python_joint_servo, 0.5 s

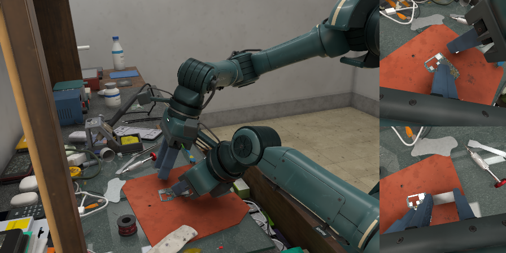R joints 59 42 -61 103 -130 86 53, 541 -199 793, 42 0 -91, -1 -100 0, 38. L joints 50 10 -66 91 -148 54 22, 520 -131 779, 50 -60 -62, -77 -64 0, 0. Torso joints 269. Camera 624 439 1137, -21 -91 -37, -97 25 -6
right.servo_j([1.037, 0.737, -1.071, 1.802, -2.273, 1.503, 0.920])
right.gripper.move(0.038)
left.servo_j([0.872, 0.169, -1.154, 1.594, -2.581, 0.940, 0.387])
left.gripper.move(0.000)
torso.move(0.269)

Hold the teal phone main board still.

right.servo_j([1.056, 0.816, -1.061, 1.728, -1.919, 1.301, 0.054])
right.gripper.move(0.000)
left.servo_j([0.872, 0.168, -1.157, 1.588, -2.579, 0.942, 0.385])
